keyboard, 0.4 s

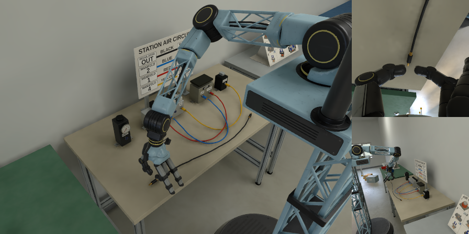R -95 959 773, -9 98 -15, 79 -3 -61, 18, tips 0 -22 158, 30 125 156, 0 19 160, -30 125 157. Base. Camera 1008, 0 63 78, 100 0 0

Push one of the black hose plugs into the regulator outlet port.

> d4 f35 w3 x1
